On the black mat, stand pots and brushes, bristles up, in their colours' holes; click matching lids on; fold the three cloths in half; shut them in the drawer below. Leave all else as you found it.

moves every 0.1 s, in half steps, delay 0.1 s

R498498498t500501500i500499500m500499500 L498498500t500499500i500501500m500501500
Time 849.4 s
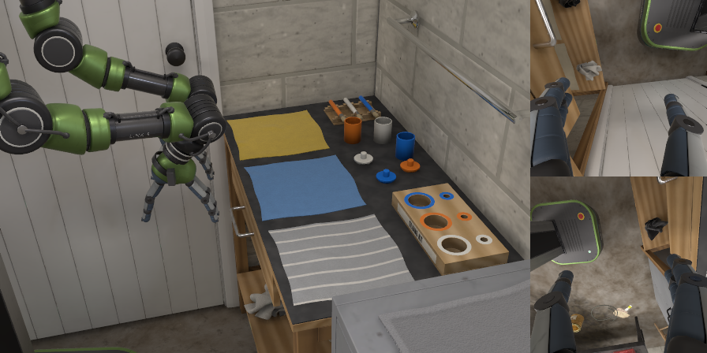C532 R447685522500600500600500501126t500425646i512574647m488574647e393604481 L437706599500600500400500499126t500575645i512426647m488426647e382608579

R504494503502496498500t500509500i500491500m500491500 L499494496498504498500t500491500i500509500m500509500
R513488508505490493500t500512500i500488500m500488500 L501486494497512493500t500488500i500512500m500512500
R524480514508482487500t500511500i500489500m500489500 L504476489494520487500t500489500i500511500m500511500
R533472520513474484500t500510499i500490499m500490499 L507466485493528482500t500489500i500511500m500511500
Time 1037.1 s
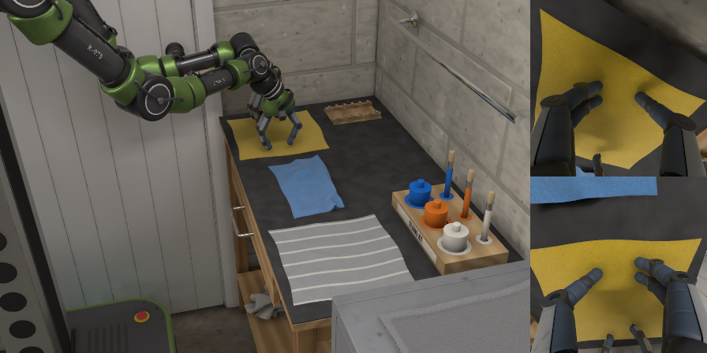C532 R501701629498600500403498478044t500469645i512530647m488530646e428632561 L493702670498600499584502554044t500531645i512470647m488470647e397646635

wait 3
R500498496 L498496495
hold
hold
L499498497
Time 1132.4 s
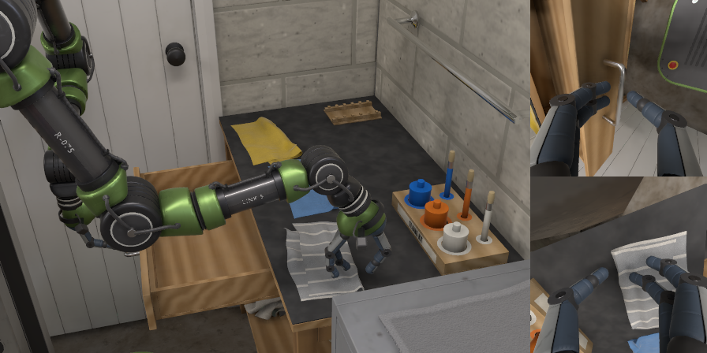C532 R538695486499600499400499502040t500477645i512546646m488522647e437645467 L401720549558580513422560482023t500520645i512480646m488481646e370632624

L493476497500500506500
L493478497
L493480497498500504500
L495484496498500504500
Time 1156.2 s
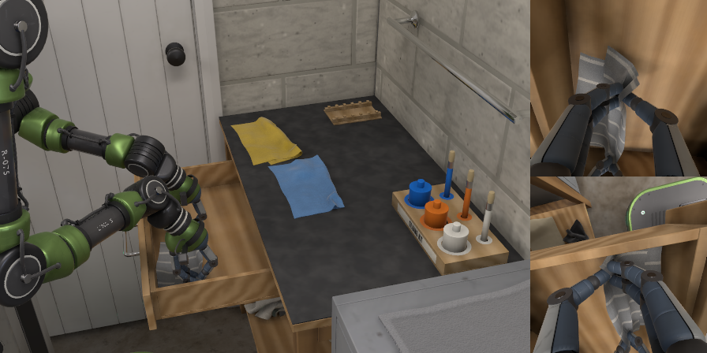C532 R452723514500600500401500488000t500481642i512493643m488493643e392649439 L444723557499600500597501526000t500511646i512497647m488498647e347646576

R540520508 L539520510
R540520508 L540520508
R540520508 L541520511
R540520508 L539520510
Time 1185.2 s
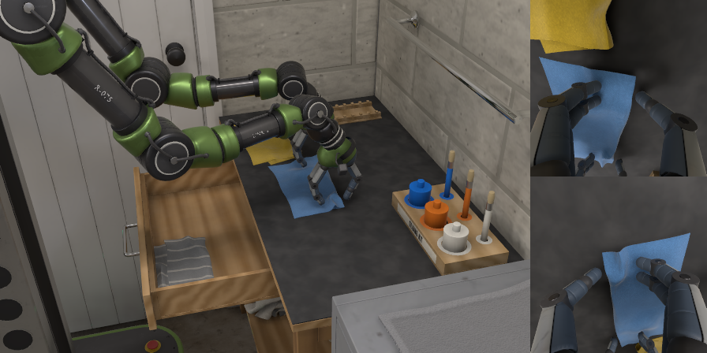C532 R533701560495600499402495483048t500467646i512532646m488532646e444639512 L524701604494600498596506527048t500533645i512468646m488468647e424640596

R498502499 L499504497
R498502499
R498502499 L498504499
R498502499
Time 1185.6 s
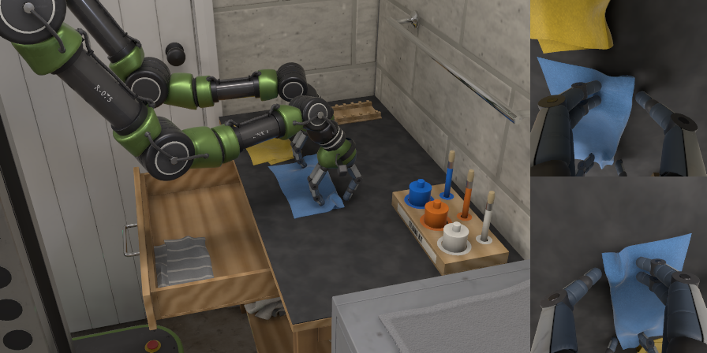C532 R533702560495600499402495483048t500467646i512532646m488532646e444639512 L524702604494600498596506527048t500533645i512468646m488468646e424640596

R498502499
R498504499 L496502498
R498504499
R498504499 L496502498
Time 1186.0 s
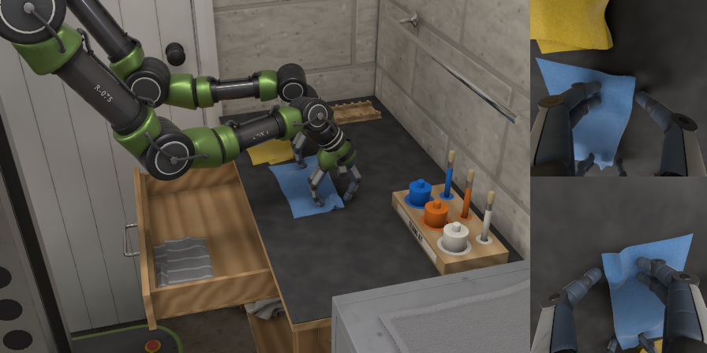C532 R533703560495600499402495483048t500467646i512532646m488532646e444639512 L524703604494600498596506527048t500533645i512468646m488468646e424640596

R496504498 L498502499
Rt500499500 L498504499
hold
Lm500499500
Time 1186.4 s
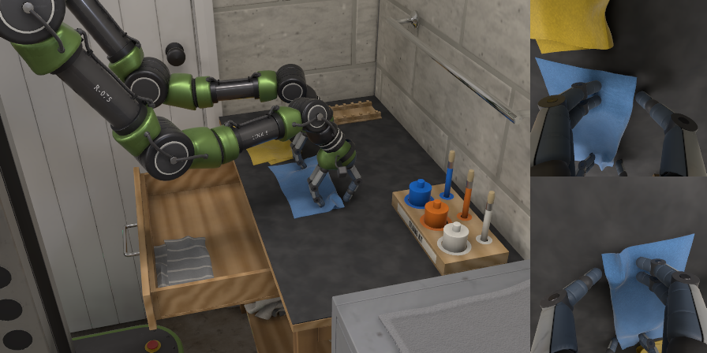C532 R533703560496600499402496483048t500467645i512532646m488532646e444639512 L524703604494600499596506527047t500533645i512468646m488468646e423640596

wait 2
Rt500505500i500495500m500495500 Lt500496500i500505500m500505500
R494502498 L496504498
R493502497 L494502498t500496500
R490502498t500505500i500495500m500495500 L493502497t500495500i500505500m500505500
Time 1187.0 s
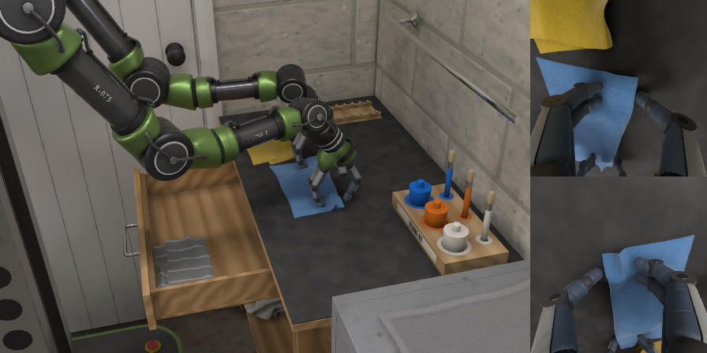C532 R533703560496600499402496483042t500469645i512528646m488528646e444639512 L524703604495600499596505527043t500531645i512471646m488470646e423640596

R488502497t500505500i500495500m500495500 L490502498i500505500m500505500
Rt500505500 Lt500495500m500505500
R490504498t500505500i500495500m500495500 L492504499t500495500i500505500m500505500
R490504498t500505500i500495500m500495500 Li500505500m500505500
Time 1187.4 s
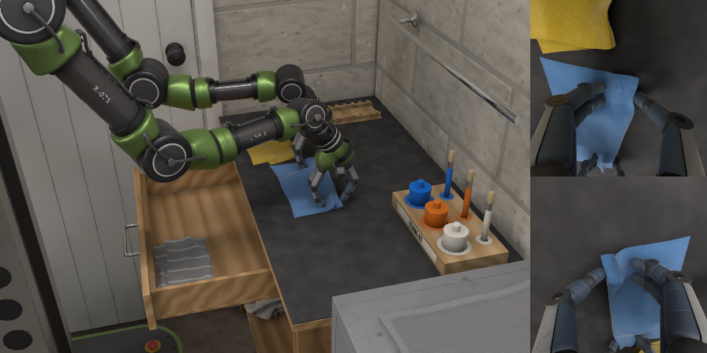C532 R532703559496600499402496483033t500473646i512523646m488523646e443639511 L523703604495600499596506527035t500527645i512476647m488475647e423641596

R490504498t500505500 L493502497t500495500i500505500m500505500
R488504497t500505500i500495500m500495500 L493504497t500495500i500505500m500505500
Rt500506500i500495500m500495500 L492504499t500495500i500505500m500505500
R488504497t500506500 Lt500495500i500505500m500505500
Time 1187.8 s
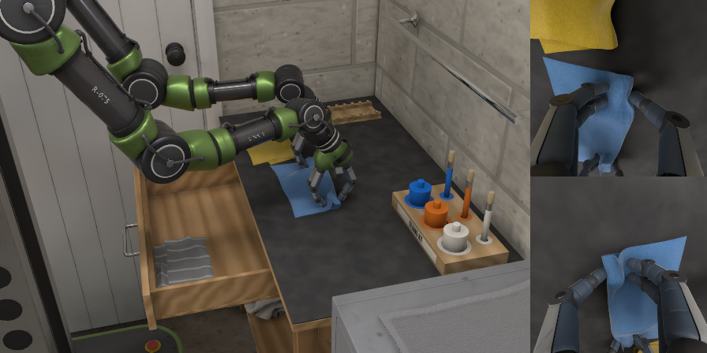C532 R531703559496600499402496483025t500476646i512519646m488518646e443640511 L522703603494600499596506527027t500523645i512479647m488478647e422641596

Rt500506500i500495500m500495500 L494504500t500495500i500506500m500506500
R490504498t500506499i500495500m500495500 L494504498t500495500i500506500m500506500
R490506498t500506499i500495500m500495500 Lt500495500i500506500m500506500
Rt500506499i500495500m500495500 L496502498t500495500i500507499m500507499
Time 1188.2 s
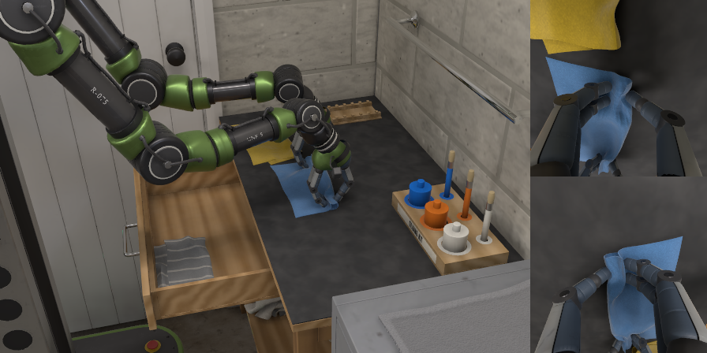C532 R529703559496600499402496483013t500482646i512513647m488512647e442640511 L521703603494600498596506527017t500517646i512483647m488482647e422641596

R494504498t500505500i500495500m500495500 Lt500495500i500507499m500507499
Rt500505500i500495500m500495500 Lt500495500i500507499m500507499
Rt500506500i500494500m500495500 Lt500495500i500506500m500507500
Rt500507500i500494500m500495500 Lt500494500i500506500m500502500
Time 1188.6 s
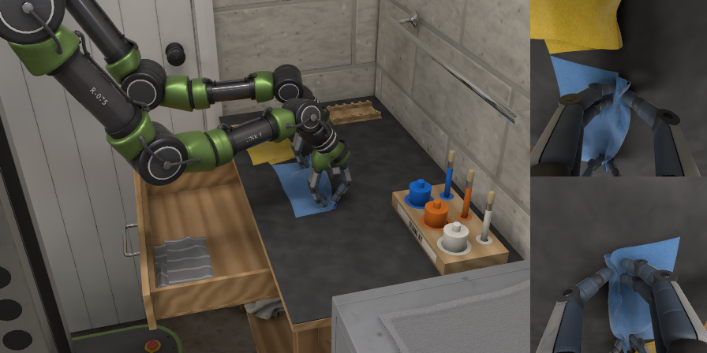C532 R529703559496600499402495483007t500485646i512510647m488507647e441640511 L521703603494600498596506527009t500513646i512489647m488486648e421641596

R496504498t500507499i500493499m500494500 Lt500494499i500506499
R496504498t500506499i500493499m500494500 Lt500495499i500508499
Rt500503498i500492499m500494499 L499504502t500492497i500508497m500509497
Rt500514494i500491496m500490495 Lt500483491i500515493m500517493
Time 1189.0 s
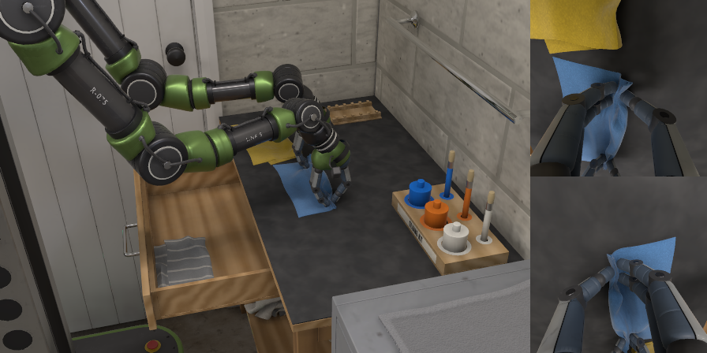C532 R529703559496600499402496483002t500486647i512505648m488504648e441640511 L521703603494600498596506527004t500510646i512491648m488486647e422641596

Rt500525487i500483491m500483490 L499502502t500474484i500522488m500524489
Rt500533481i500478486m500477486 Lt500473483i500523488m500524489
Ri500479488 L498502499i500522488m500523489
Rt500531482
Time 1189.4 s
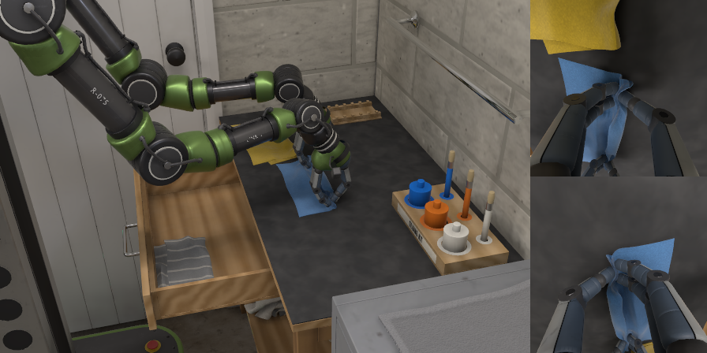C532 R529703559495600499402495483000t500488646i512502646m488503647e441640510 L522703603494600498596506527000t500507645i512493646m488490646e422641596

hold
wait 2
R496492498 L496492498
R494480498 L494482498
R493464495t500530483 L492466494
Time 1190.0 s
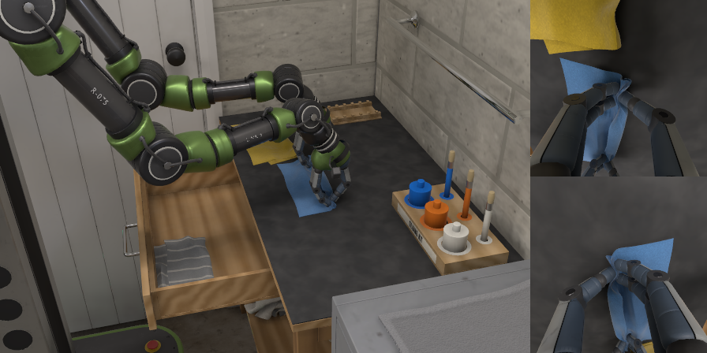C532 R529702559495600499402495483000t500489645i512502646m488502646e441641510 L521702603494600498596506527000t500506644i512493646m488492646e421641596

R490454492501500498500 L488454493501498498500t500476485
R490448487 L488448488502498496500
R487448484500500496500 L485448485502500494500i500521489
R488448482 L484450482502500494500
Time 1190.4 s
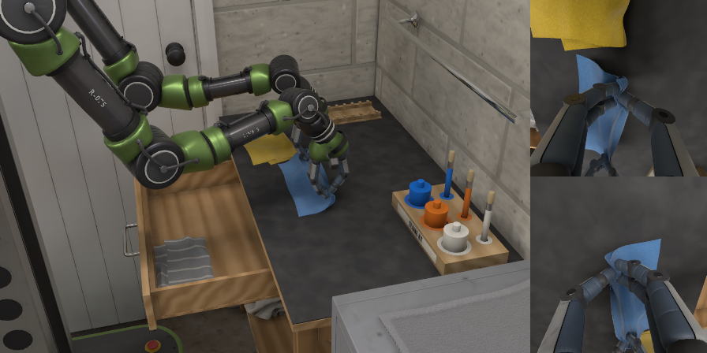C532 R528694557496600499401496483000t500490645i512502646m488502646e439642509 L520694601496600499596504528000t500506644i512493646m488492646e418643595

R487452479500502496500 L484450480
R487454475502502496500 L485454474502500496500
R486458470502502496500 L485458470502500496500
R486464461 L485464463
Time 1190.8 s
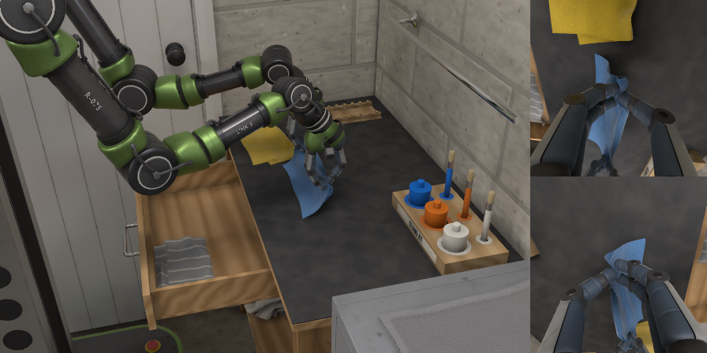C532 R526687554499600500401499484000t500490645i512502646m488502646e437643507 L518687598499600500596501527000t500506644i512493646m488492646e416644594

R486470457 L486470457
R485476453 L485476453501500498500
R486482451 L487482449
R488486447 L487486449
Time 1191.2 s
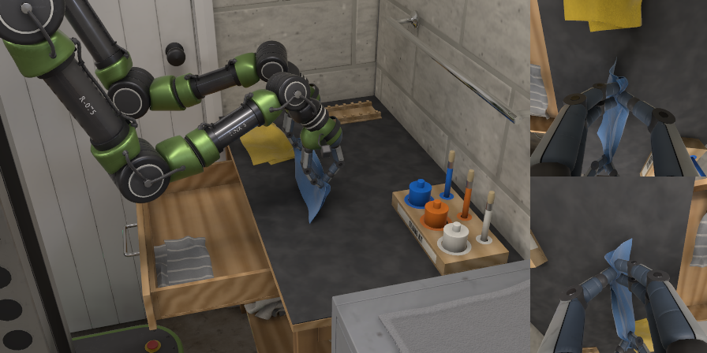C532 R524682546499600500401499484000t500490645i512502646m488502646e432646502 L515682590500600501596500527000t500506644i512493646m488492646e414645591

R489486448 L488486447
R489486448 L487486449
R489486450 L489486450
R488488451 L488488451
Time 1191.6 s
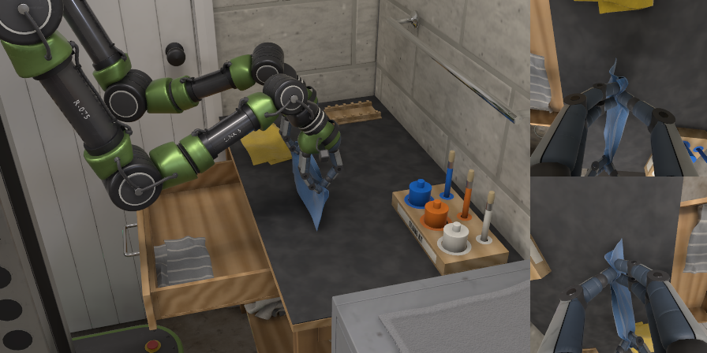C532 R522679537499600500401499484000t500490645i512502646m488502646e429647499 L513680581500600501596500527000t500506644i512493646m488492646e413645589

R489488459 L489490459
R491490466 L491490466
R493492475 L493492475
R495496485 L495494485
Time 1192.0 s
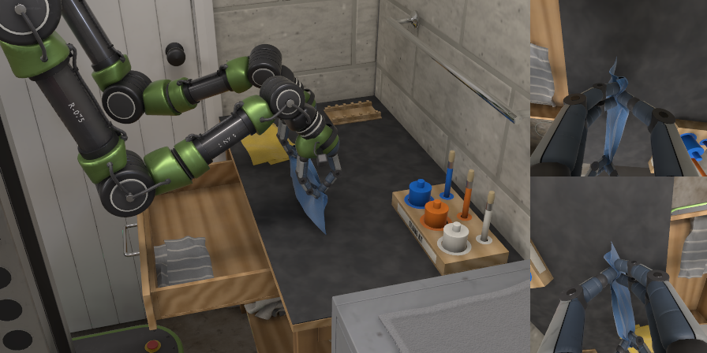C532 R521678531499600500401499484000t500490645i512502646m488502646e427648496 L512678574500600501596500527000t500506644i512493646m488492646e413645587

hold
hold
R498498499
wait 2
R492504499501500498500 L492506499
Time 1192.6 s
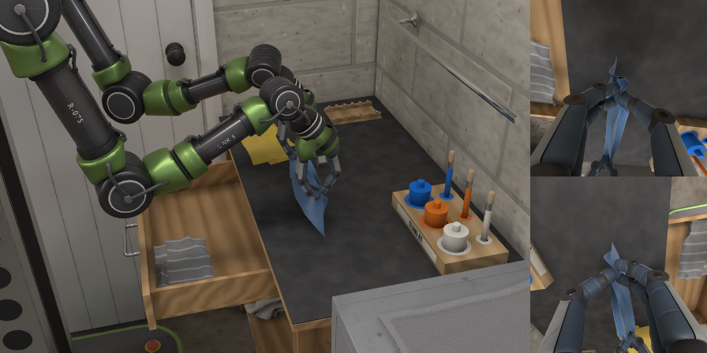C532 R521678530499600500401499484000t500490645i512502646m488502646e427648496 L512678574500600501596500527000t500506644i512493646m488492646e413645587

R484512497500502496500 L484512497499500497500
R474520495500502494500 L474520494500500494500
R466526492501504492500 L468524493501500492500
R464530492502504490500 L462528493501500492500
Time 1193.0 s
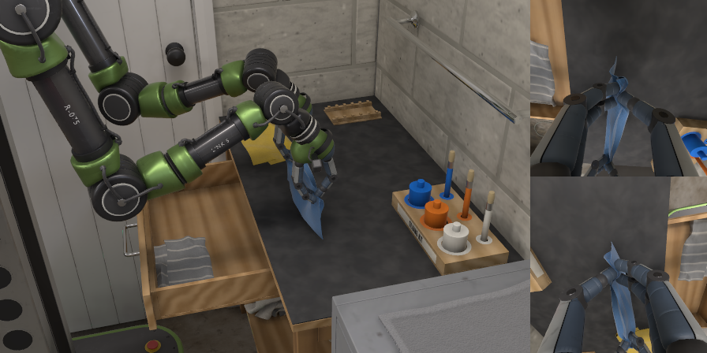C532 R518680529502600500401502485000t500490645i512502646m488502646e424649495 L510680573502600501596498527000t500506644i512493646m488492646e411646587

R463532491501504492500 L462530493500500494500
R462532493500504494500 L462532493500500494500
R462530493 L463532491
R464530493502502496500 L463530491
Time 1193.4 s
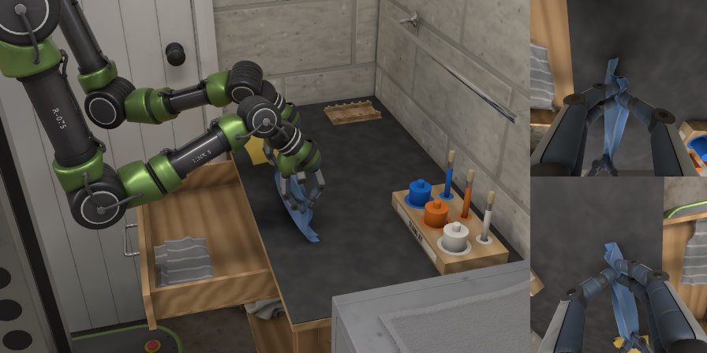C532 R511686528506600501401507488000t500490645i512502646m488502646e413651491 L503686571506600501596494527000t500506644i512493646m488492646e400649588

R462530493 L462528493
R460530492 L460528492
R461528490 L460528492
R461526490 L460528492
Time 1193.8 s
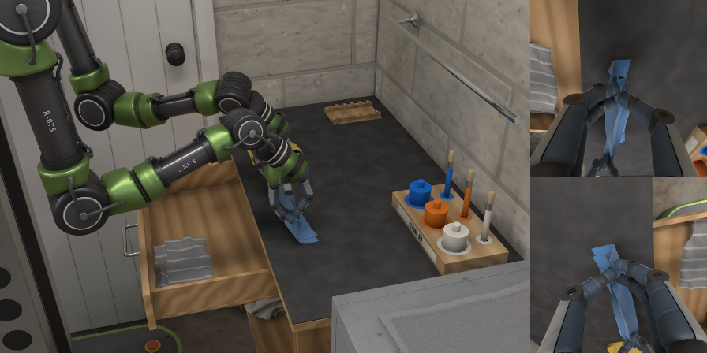C532 R506691527507600502401508488000t500490645i512502646m488502646e408651488 L497691570507600501596493527000t500506644i512493646m488492646e396650589

R461526490 L460526492
R460526492 L460526492
R458524491 L458524491
R456522490 L456522490
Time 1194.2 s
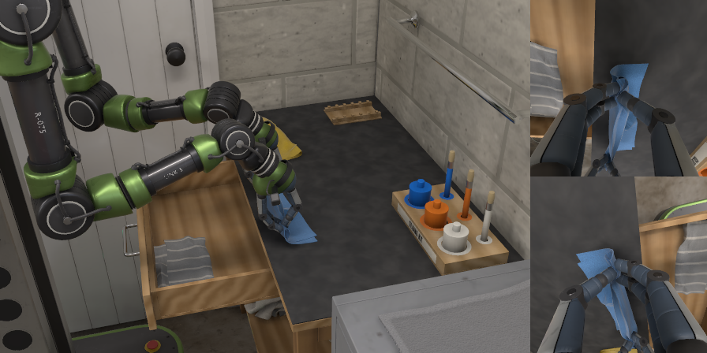C532 R499696525507600502401507488000t500490645i512502646m488502646e401651485 L491695569507600501596493527000t500506644i512493646m488492646e389651591

R456520490 L456520490
R460518492 L460518492
R465518492 L464518493
R472514495 L470514494
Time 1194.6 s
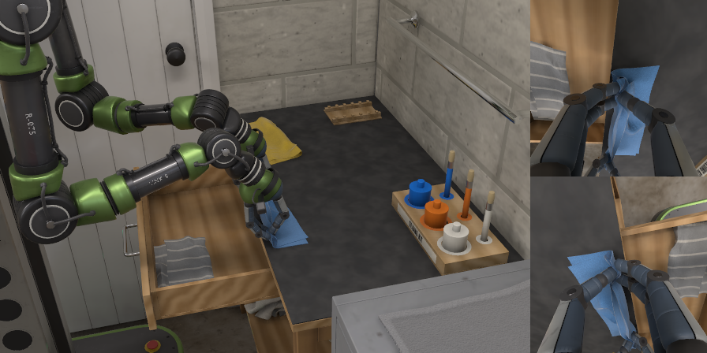C532 R493699523508600502401508488000t500490645i512502646m488502646e394651482 L484699567507600501596493527000t500506644i512493646m488492646e383651592

R476510494 L478510495
L486506496
R492502499
Rm500479488
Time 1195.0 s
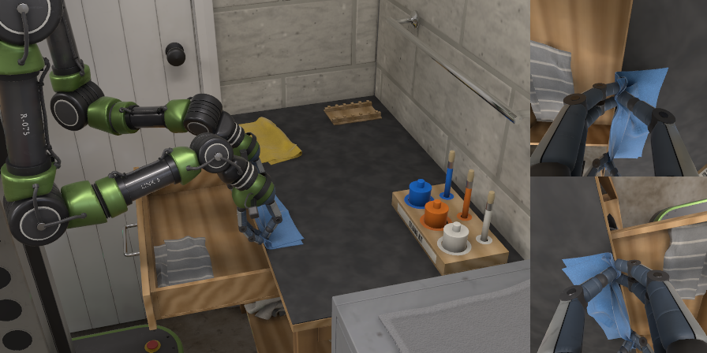C532 R489701523507600502401508488000t500490645i512502646m488502646e391650480 L481701566507600501596493527000t500506644i512493646m488492646e380651594

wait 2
Lm500519490
Lt500486491i500512494m500511494
R498500499 Lt500505499i500494499m500495499
Lt500519502i500482501m500483501
L497500501t500522502i500479501m500481501
Lt500519502m500484501
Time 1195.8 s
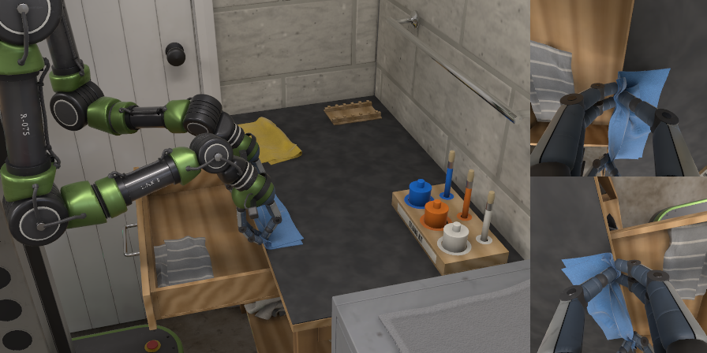C532 R489701522507600502401508488000t500490645i512502646m488502646e391650480 L480701566507600501596493527014t500516644i512485646m488484646e380652594

Li500493500m500493500
Lt500502500
Lt500499500
L498500499t500498500
L500502500
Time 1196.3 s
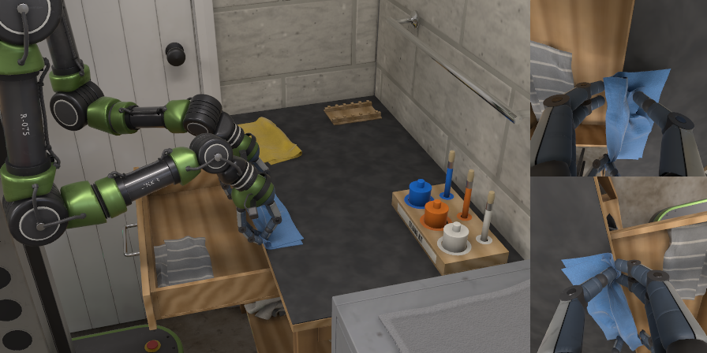C532 R489701522507600502401508488000t500490645i512503646m488502646e391650480 L480701566507600501596493527038t500528645i512473647m488473646e380651594

L501502503
L504502506
L505502509
L504504510
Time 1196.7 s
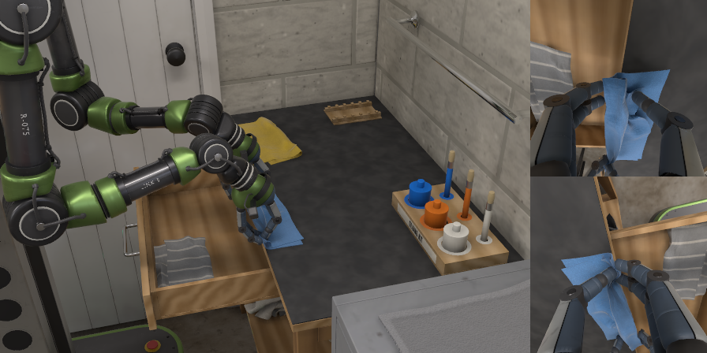C532 R489701522507600502401508488000t500490645i512503646m488502646e391650480 L481701567506600501596493527037t500527645i512473647m488473646e380651594

L506504511
L506504511
L507504509
L505504509
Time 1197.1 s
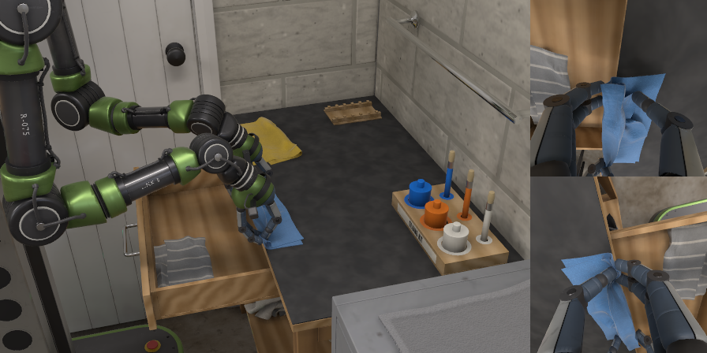C532 R489701522507600502401508488000t500490645i512503646m488502646e391650480 L482702569506600501596494527037t500527645i512473647m488473646e381651593

L505502509
L507502509
L507502509
L507504509
